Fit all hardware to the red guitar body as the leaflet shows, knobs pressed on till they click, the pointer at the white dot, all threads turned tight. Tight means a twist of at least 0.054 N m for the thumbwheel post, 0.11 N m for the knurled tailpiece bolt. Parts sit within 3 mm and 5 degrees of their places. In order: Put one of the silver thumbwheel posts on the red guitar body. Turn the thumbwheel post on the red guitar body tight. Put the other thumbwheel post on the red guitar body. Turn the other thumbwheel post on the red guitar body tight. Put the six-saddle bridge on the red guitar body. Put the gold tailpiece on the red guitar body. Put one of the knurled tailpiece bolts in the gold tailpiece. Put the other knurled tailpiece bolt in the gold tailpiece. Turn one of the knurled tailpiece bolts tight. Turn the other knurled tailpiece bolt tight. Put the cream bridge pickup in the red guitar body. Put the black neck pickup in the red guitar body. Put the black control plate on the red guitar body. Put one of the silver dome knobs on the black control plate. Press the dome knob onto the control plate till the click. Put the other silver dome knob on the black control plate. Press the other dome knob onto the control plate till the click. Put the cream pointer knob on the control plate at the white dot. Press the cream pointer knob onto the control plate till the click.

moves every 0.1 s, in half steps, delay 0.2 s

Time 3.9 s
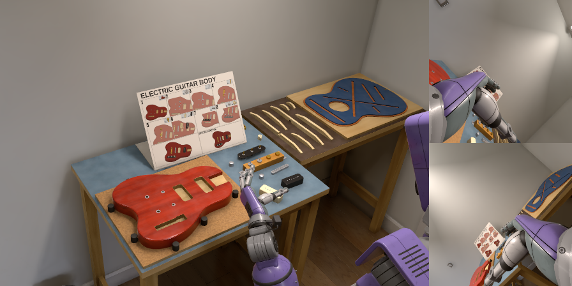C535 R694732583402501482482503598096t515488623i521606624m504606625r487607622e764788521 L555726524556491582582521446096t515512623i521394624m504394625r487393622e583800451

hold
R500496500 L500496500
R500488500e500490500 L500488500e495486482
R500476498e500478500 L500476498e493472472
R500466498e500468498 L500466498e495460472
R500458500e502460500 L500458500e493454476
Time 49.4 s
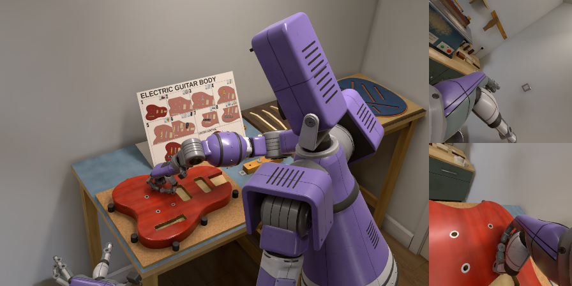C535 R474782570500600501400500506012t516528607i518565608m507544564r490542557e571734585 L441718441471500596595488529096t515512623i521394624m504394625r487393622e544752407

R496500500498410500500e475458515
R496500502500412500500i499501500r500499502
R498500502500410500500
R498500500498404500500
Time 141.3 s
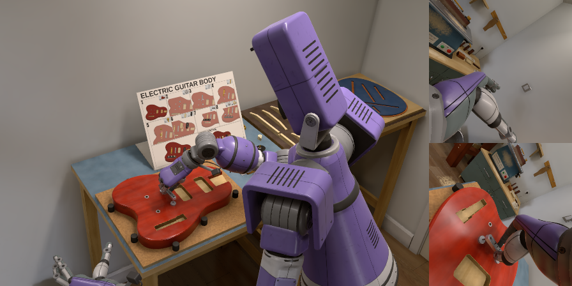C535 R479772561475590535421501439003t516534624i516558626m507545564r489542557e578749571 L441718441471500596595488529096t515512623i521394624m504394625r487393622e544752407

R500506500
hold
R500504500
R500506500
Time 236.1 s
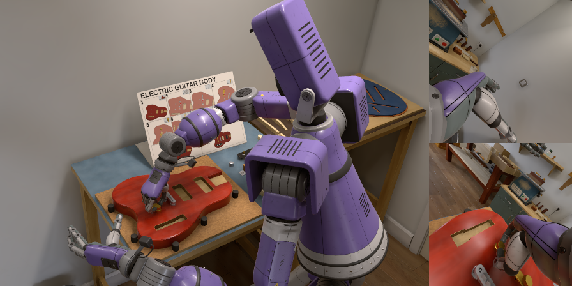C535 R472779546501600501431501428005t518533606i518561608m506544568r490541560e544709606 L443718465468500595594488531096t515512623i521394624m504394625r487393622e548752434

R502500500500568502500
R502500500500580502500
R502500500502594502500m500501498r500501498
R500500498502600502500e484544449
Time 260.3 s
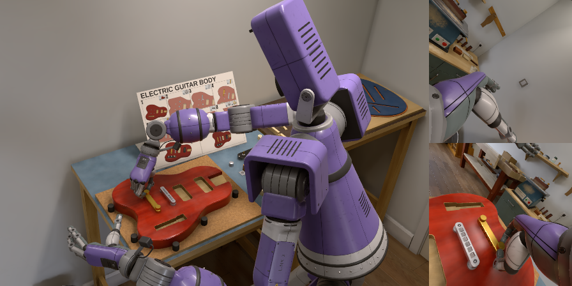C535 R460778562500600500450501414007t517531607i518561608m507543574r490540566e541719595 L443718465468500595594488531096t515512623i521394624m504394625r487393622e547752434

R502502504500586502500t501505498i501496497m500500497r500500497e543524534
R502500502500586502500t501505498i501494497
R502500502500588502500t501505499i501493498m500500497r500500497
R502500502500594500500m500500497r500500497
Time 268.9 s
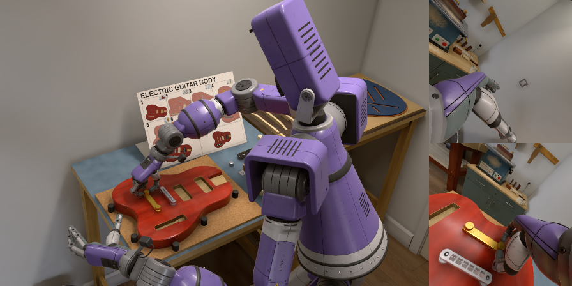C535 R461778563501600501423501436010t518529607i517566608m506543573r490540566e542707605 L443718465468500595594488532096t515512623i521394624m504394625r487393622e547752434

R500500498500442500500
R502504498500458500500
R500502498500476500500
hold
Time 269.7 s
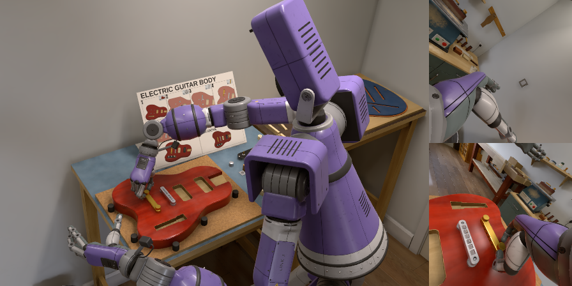C535 R461779562501600500465500406010t518529607i517566608m507543574r490540566e536712592 L443718465468500595594488531096t515512623i521394624m504394625r487393622e547752434

Ri501494500
R500500500500506500500t500504500i501494500
R500500500500524500500t500499499i500499499
R500500502502542500500t500501498i500497498m500500499r500500499
R500500502502556500500t501504497i501496497m500500497r500500497
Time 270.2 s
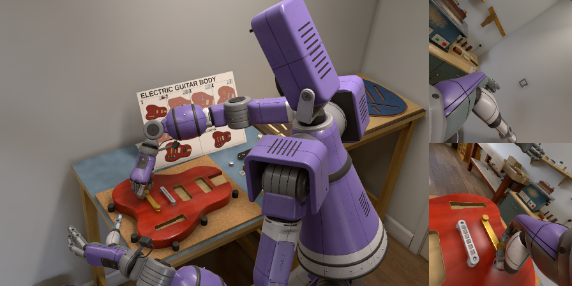C535 R460779562501600500461500408006t517532607i518561609m507544574r490540566e538712595 L443718465468500595594488531096t515512623i521394624m504394625r487393622e547752434

R500500502500564502500t501505497i501494497e528480553
R502500502498566502500t501506498i501493497m500500497r500500497
R504500500498566500500m500500497r500500497e519492529
R502500500500566500500m500500497e517514515
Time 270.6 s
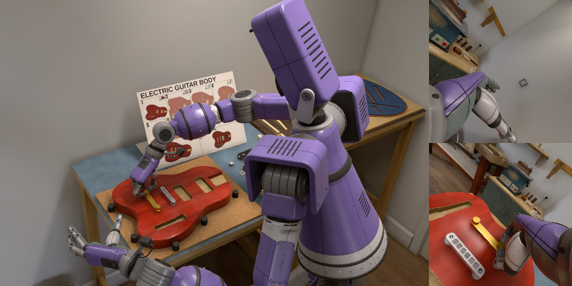C535 R461779563500600501422501438005t518532606i518561608m507544571r490540563e543709606 L443718465468499595594488531096t515512623i521394624m504394625r487393622e547752434

R502500500500568500500m500500497r500500497
R502500500500578500500m500500497r500500497
R502500500500588500500
R502500500500598500500m500500497r500501497
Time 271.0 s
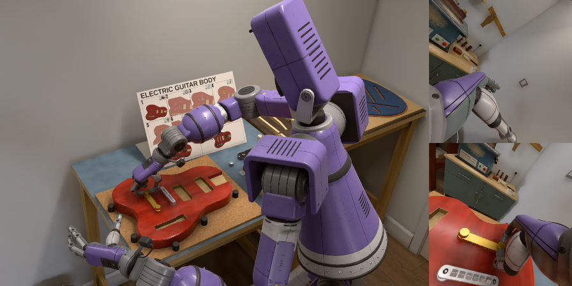C535 R461779563501600500403501477005t517532606i518561608m507544567r490541560e546712607 L443718465468500595594488531096t515512623i521394624m504394625r487393622e547752434

R502500500500602500500
R502500500502604500500e465522426
R502500500502604500500m500501498r500501499
R502500498502606498500e456504402
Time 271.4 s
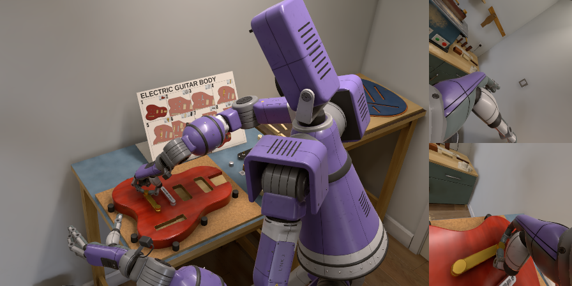C535 R462779563500600499417501556005t517532606i518560608m507544564r490542556e541719596 L443718465468500595594488531096t515512623i521394624m504394625r487393622e547752434

R502500498502606498500e451486394
R500498498502588498500e458476406
R500498500502568498500
R500498500500540498500
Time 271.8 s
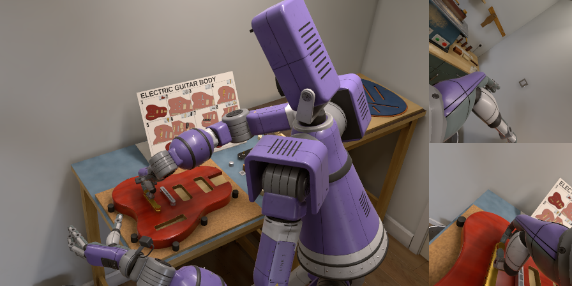C535 R462779562499600500469500595005t517532607i518560608m507545563r490542556e532717576 L443718465468500595594488532096t515512623i521394624m504394625r487393622e548752434

R500498500500516498500
hold
hold
R500500500500500500500
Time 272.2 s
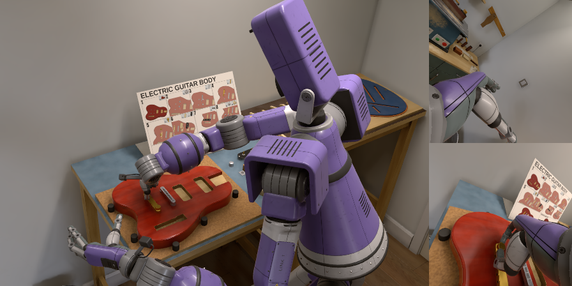C535 R462779562499600500493500600005t517532607i518560608m507545563r490542556e530717570 L443718465468500595594488531096t515512623i521394624m504394625r487393622e547752434

hold
hold
hold
hold
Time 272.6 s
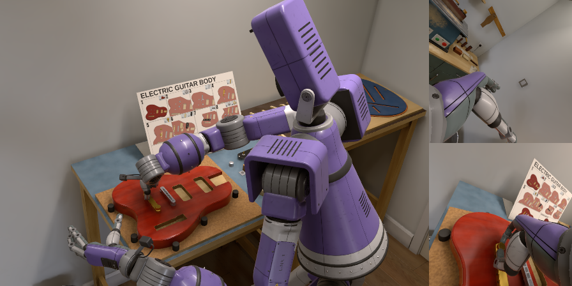C535 R462779562498600500493500600005t517532607i518560608m507545563r490542556e531717570 L443718465468500595594488531096t515512623i521394624m504394625r487393622e547752434

Rt501503499i500497499
R500498502500496496500t500499500i500499500
R500498502500478496500i500501500e501494526
R500500502498456496500t500498500i500502500
R500502502498428496500t501498500i500503499
R500502504500404498500t500497499i500503499
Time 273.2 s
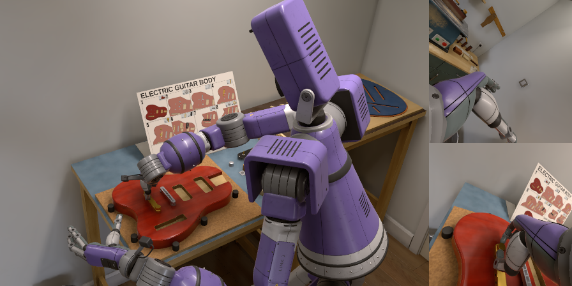C535 R461778562499600500476499597008t516530607i518561609m507545563r490542556e532716576 L443718465468499595594488531096t515512623i521394624m504394625r487393622e547752434

R502500504500394498500t500497500e538486606
R502500502498394498500t499498499
R500502500498394496500i500501500m500500501e537474582
R500502500500394498500t500502500m500499505r500499505
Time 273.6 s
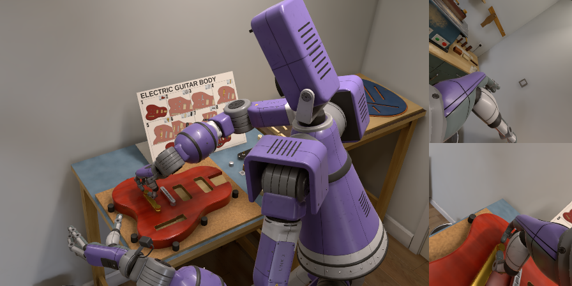C535 R461778563500600500417499555013t517527607i518564608m507545563r490542556e539714597 L443718465468499595594488531096t515512623i521394624m504394625r487393622e547752434

R500500502498402498500t501502500m500498507
R500500502498410498500m500499509r500500506e513466531
R496498502498420500500r500499505
R496498502498430500500m500501504r500499505
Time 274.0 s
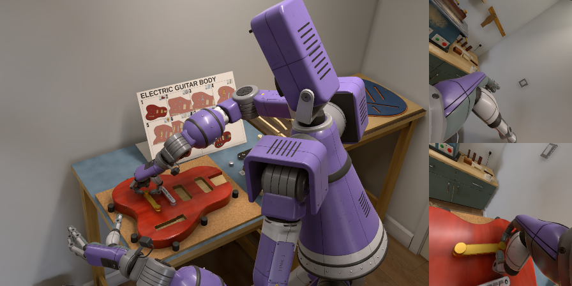C535 R462779562501600501401501484010t517528606i518565608m507543569r490541561e544708607 L443718465468499595594488531096t515512623i521394624m504394625r487393622e547752434

R496498500498436500500
R496498500498436500500m500500501
R498500500498434500500
R498500498500430500500
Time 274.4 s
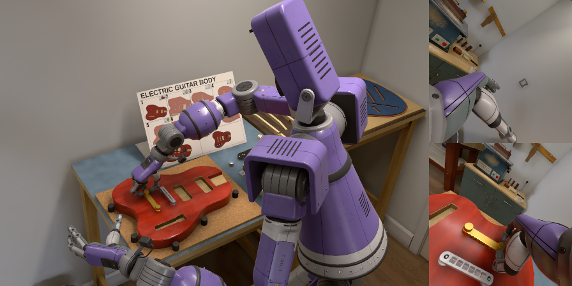C535 R461779563501600501421501439010t517529606i518565608m507544573r490540566e543707606 L443718465468500595594488531096t515512623i521394624m504394625r487393622e547752434

R498500498500432500500
R500500498498446500500
R502500498500464500500
R500500500502482500500
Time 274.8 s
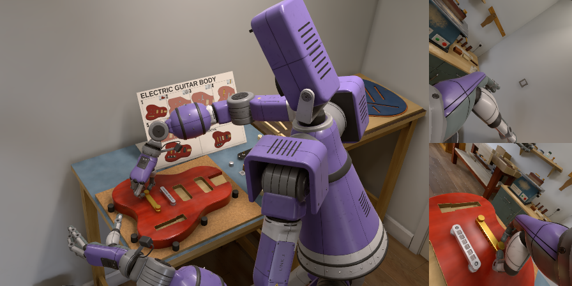C535 R460779562501600500458500409010t517529606i518565608m507543574r490540566e537712595 L443718465468500595594488532096t515512623i521394624m504394625r487393622e547752434

hold
R500500500500500500500
hold
R500500500t500503500i500497500
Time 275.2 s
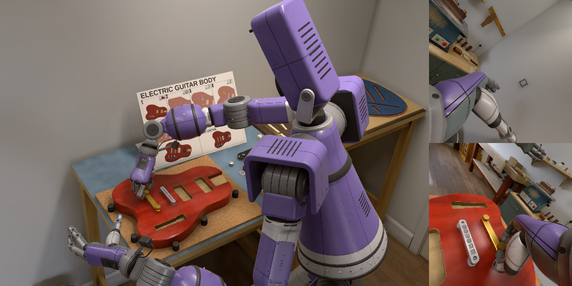C535 R461779562500600500465500406010t517529606i518565608m507543574r490540566e536712592 L443718465468500595594488531096t515512623i521394624m504394625r487393622e547752434

Rt500505500i500495500
R500500500500502500500
Rt500501500i500495500
R500500500500506500500i500498499
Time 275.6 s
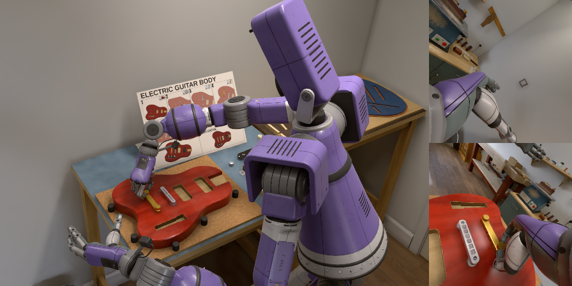C535 R461779562500600500465500407006t517532607i518562608m507543574r490540566e536712593 L443718465468500595594488531096t515512623i521394624m504394625r487393622e547752434

R498500500500524500500t501502498i501496497m500500498r500500498
R500500502502544500500t501506497i501495497m500500497r500500497
R502500504502558500500m500500497
R500500502500564502500t501506498i501494498m500500497r500500497
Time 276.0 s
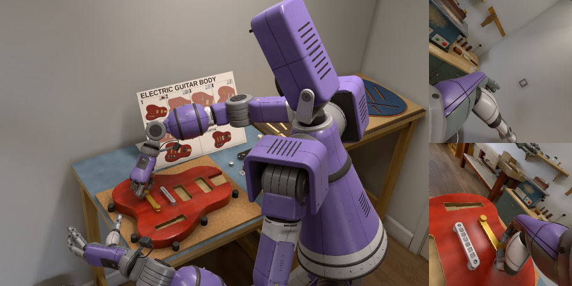C535 R460779562501600501449501414005t517532606i518560607m507543572r490540564e539712598 L443718465468500595594488531096t515512623i521394624m504394625r487393622e547752434

R502500502500566502500m500500497r500500497
R502500502498566500500m500500497e515482527
R502502500498566500500t501506497m500500497r500500497e515512515
R502500500500568500500e518534503
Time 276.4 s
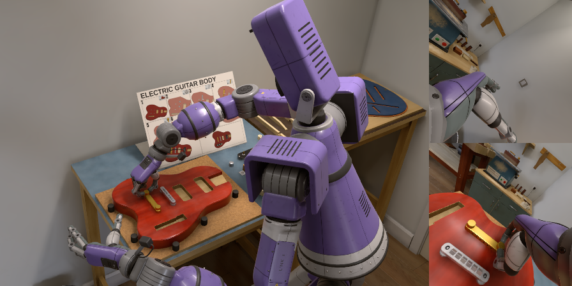C535 R461779563500600501415501448005t517532606i518560608m507543568r490540561e544708607 L443718465468499595594488531096t515512623i521394624m504394625r487393622e547752434

R502500500500576500500m500500497r500501497
R502500500500588500500
R502500500500596500500
R502500500502602500500m500501498r500501499e472528443
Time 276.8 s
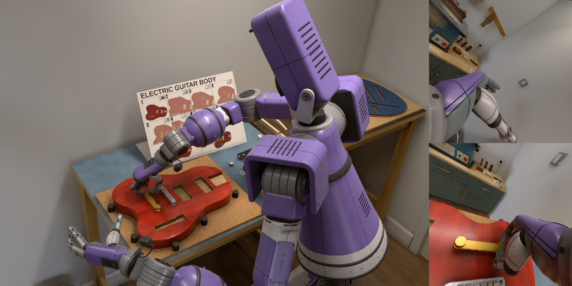C535 R461779563501600500401501512005t517532606i518561608m507543565r490541557e546715605 L443718465468500595594488531096t515512623i521394624m504394625r487393622e547752434

R500500500502604500500
R500500500502604500500
R500500500502604498500i501494497m500501499r499501499e456504404
R502500498502602498500e448472402
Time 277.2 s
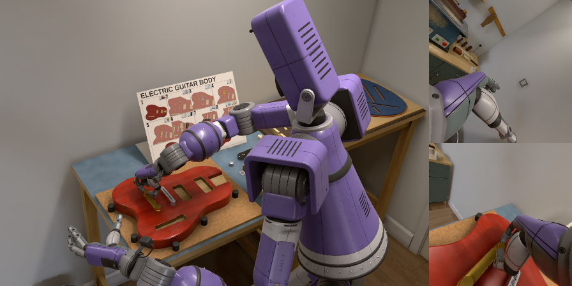C535 R462779563500600499430500572005t517532606i518560608m507544563r490542557e540721591 L443718465468500595594488532096t515512623i521394624m504394625r487393622e547752434

R500500498502590498500e454464408
R500498500500568498500
R500498500500542498500
hold
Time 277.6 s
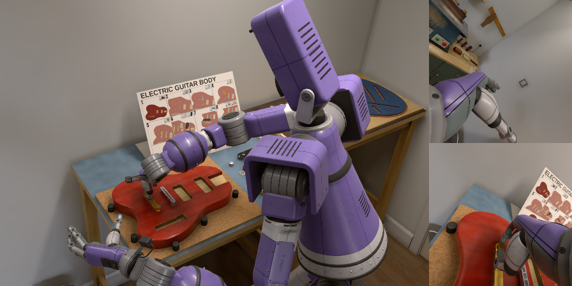C535 R462779562499600500487500599006t517532606i518560608m507545562r489543556e531717573 L443718465468500595594488532096t515512623i521394624m504394625r487393622e547752434

R500500502500504498500
hold
R500500500500500500500
hold
hold
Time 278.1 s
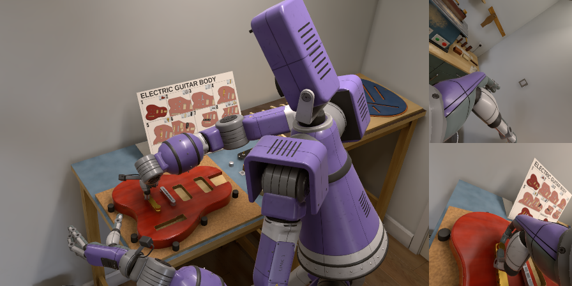C535 R462779562499600500494500600006t516532606i518560608m507545562r489543556e530716570 L443718465468499595594488531096t515512623i521394624m504394625r487393622e547752434

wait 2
Rt501503499i501497499
R500500502498496496500t500499500i500499500
R500500502498478496500i500501500
R500500502500454498500t500498500i499502500
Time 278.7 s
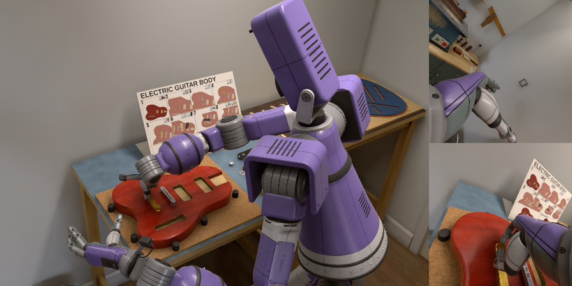C535 R462779562499600500492500600006t516532607i518561608m507545562r489543556e530716570 L443718465468499595594488531096t515512623i521394624m504394625r487393622e547752434

R500500504500426498500t500498500i499503500
R500500504500404498500t500497499e532494601
R500502502498396498500i500502499
R500502502498396496500t500498499i500501499e538480592
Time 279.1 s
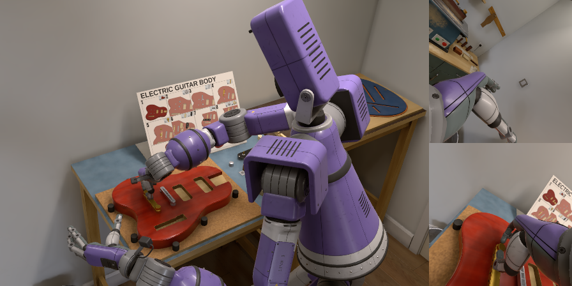C535 R461778563499600501436499577011t516528607i517564609m507545562r489543556e535717587 L443718465468499595594488531096t515512623i521394624m504394625r487393622e547752434

R500502502498394496500t500499500m500500501
R500500500498396498500t501501500i500501500m500499505r500498505e533472567
R500500500498400500500m500499506r501497506
R498500500498408500500m500500506r501498508e509460532
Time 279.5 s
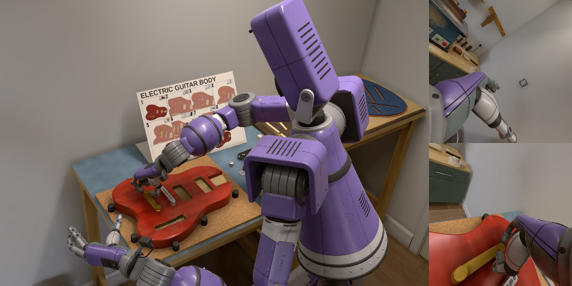C535 R461779563501600501400501510012t517528606i518565608m507545565r489542558e543712604 L443718465468500595594488531096t515512623i521394624m504394625r487393622e547752434

R498500500498418498500m499500506
R496498502498430500500m499499505r500500504
R496498502498438500500m500499504
R496498502498438500500m500500502
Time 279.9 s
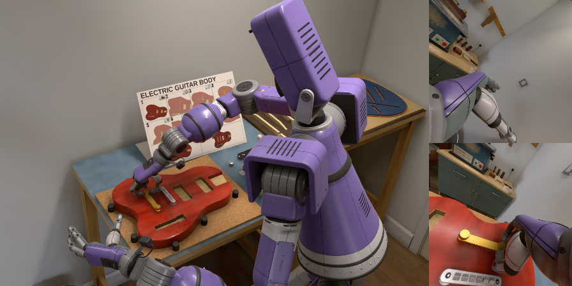C535 R461779563501600501409501458011t517528606i518565608m506544572r490540565e543706608 L443718465468500595594488531096t515512623i521394624m504394625r487393622e547752434

R498498500498434500500
R498498498498430500500m500500501
R498500496500432500500
R500502496500446500500
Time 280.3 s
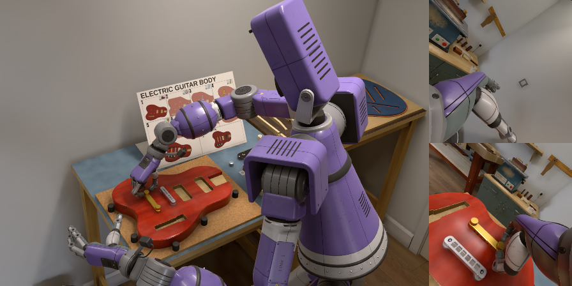C535 R460779563501600500439501421011t517528606i518565608m506544574r490540566e541711602 L443718465468500595594488532096t515512623i521394624m504394625r487393622e547752434

R500500498500462500500
R500500500500480500500
hold
hold
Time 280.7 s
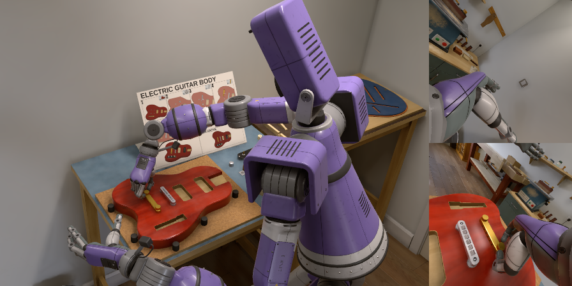C535 R460779562501600500465500406011t517528606i518565608m506543574r490540566e536712593 L443718465468500595594488532096t515512623i521394624m504394625r487393622e547752433

hold
Rt500503500i500496500
R500500500500502500500t500505500i500495500
Ri500495500
R500500500500506500500t500501500i501495500
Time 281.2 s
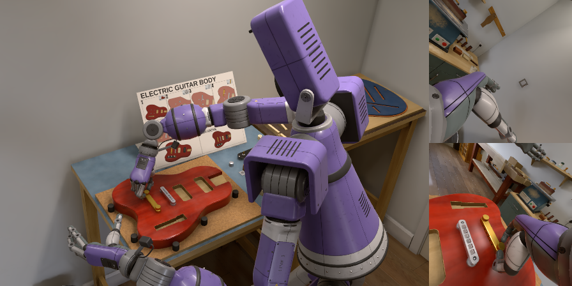C535 R460779562501600500465500406008t517530606i518563608m506543574r490540566e536712593 L443718465468500595594488531096t515512623i521394624m504394625r487393622e547752434

R500500500500524500500t500499500i500498499
R500500502502542500500t501502499i501497498m500500498r500500499
R502502504502556500500t501505497i501496497m500500497r500500497
R500500504500564502500t501506497i501495497m500500497e526478551
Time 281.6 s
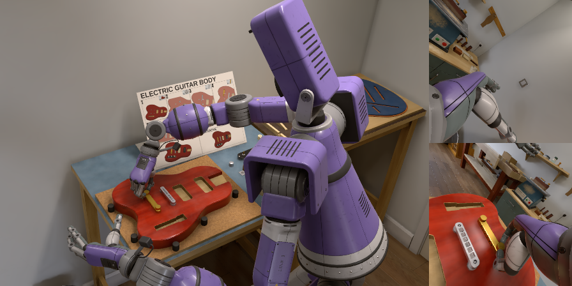C535 R460779562501600501445501417006t517531606i518560608m506543573r490540565e539712598 L443718465468499595594488531096t515512623i521394624m504394625r487393622e547752434

R502500502500566502500t501506497i501493497m500500497r500500497
R502500502500566500500m500500497r500500497e515482529
R502500500498564500500m500500497e517514515
R502500500498564500500m500500497r500500497e518534505
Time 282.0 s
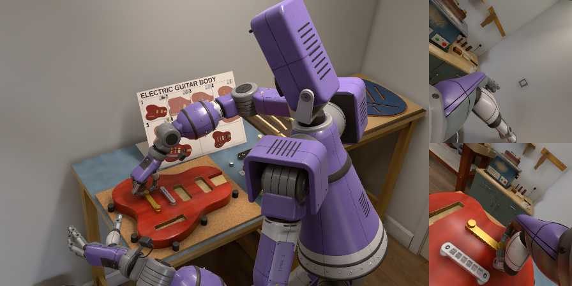C535 R461779563501600501412501452005t518532606i518561608m506543569r490540561e543707607 L443718465468500595594488531096t515512623i521394624m504394625r487393622e547752434

R502500500500572500500m500500497r500501497
R502500500500586500500
R502500500500596500500t500505498m500500497r500501498
R502500500500602500500
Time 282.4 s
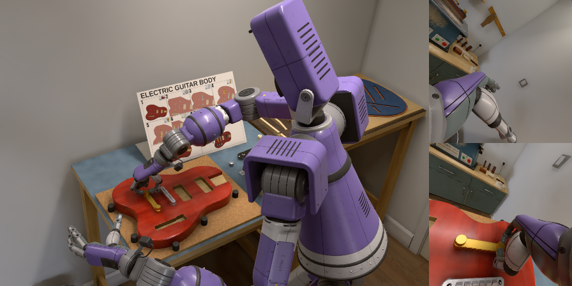C535 R461779563501600500400501499005t518533606i518561608m506544566r490541558e546714606 L443718465468500595594488531096t515512623i521394624m504394625r487393622e547752433

R500500500502602500500m500501498r500501498e467522431
R500500500502604500500
R500500498502604498500
R502500498502606498500e450488396
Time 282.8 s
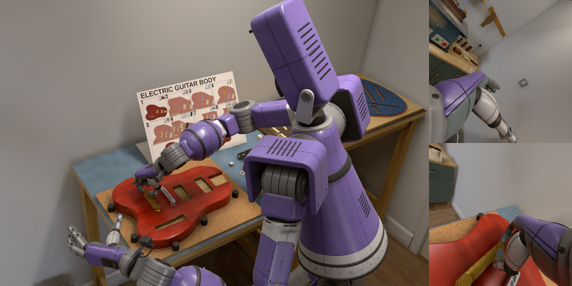C535 R462779563499600499434500575005t517532607i518560608m506544564r490542556e540720593 L443718465468500595594488532096t515512623i521394624m504394625r487393622e547752434

R502500498502594498500e452466406
R500500500502570498500
R500498500500546498500
R502500500500520498500
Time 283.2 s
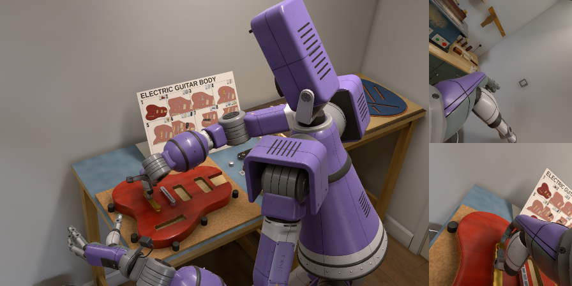C535 R462779562499600500485500599005t516532607i518560608m506544564r490542556e531717573 L443718465468500595594488532096t515512623i521394624m504394625r487393622e547752434

hold
R500500500500502498500
hold
hold
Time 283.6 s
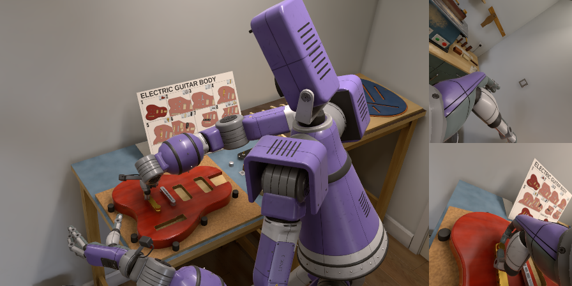C535 R462779562499600500494499600005t516532607i518560608m506544564r490542556e530716570 L443718465468500595594488531096t515512623i521394624m504394625r487393622e547752434

R500500500500500500500
Rt503506497i501494497m500501499r500501500
hold
hold
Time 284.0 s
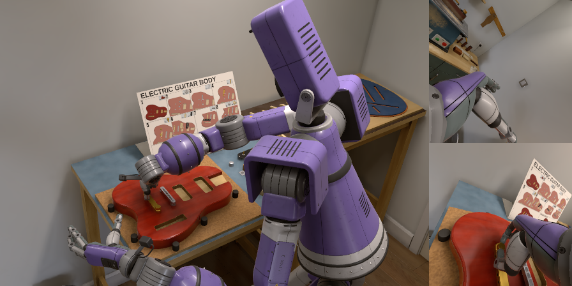C535 R462779562498600501494499600005t516532607i518560608m506545563r490543556e530717570 L443718465468500595594488531096t515512623i521394624m504394625r487393622e547752434

R500500500498500496500t501503498i500496498
R500500502498496496500t500501500i500499500
R500500502498478496500t499499500i500501500m500499501r500499500
R500500502500454498500t500498500i500502500
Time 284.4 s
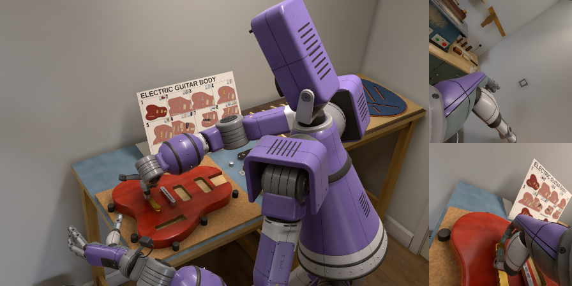C535 R462779562499600500493500600006t517532607i518560608m506545563r490543556e530717570 L443718465468500595594488531096t515512623i521394624m504394625r487393622e547752434

R500500504500426498500t500498499i500502499
R500502504498406496500t500497499i500503499e532494601
R502502502498396496500t500497500
R502502502498394498500t499498500e540480594
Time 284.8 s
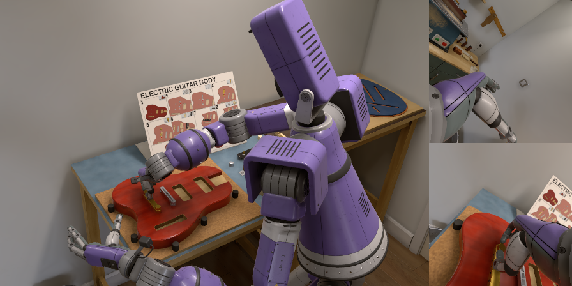C535 R461779563500600500437500578011t517528606i518563608m506544564r490542556e535717587 L443718465468500595594488531096t515512623i521394624m504394625r487393622e547752434

R500502502498392498500
R498500500498394498500t500501500i499501500m500499505r500499505
R500502500498402498500t501502500i500501500m500500506e522470549
R500500500498410500500m500500506r500499505e507456534
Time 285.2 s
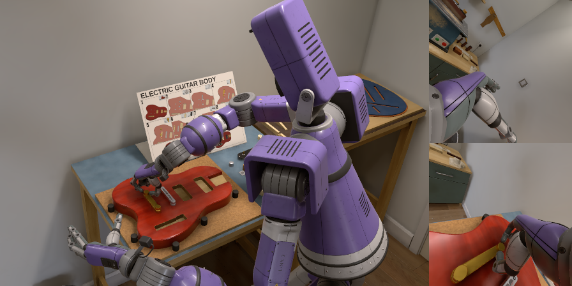C535 R461779562501600501400501509012t516528607i517565608m506544566r490542558e543713603 L443718465468500595594488531096t515512623i521394624m504394625r487393622e547752434

R498498500498420500500m500500506r500499505
R496496502498428500500r500499505
R496498502498436500500m500500503
R496498500498438500500r500500502
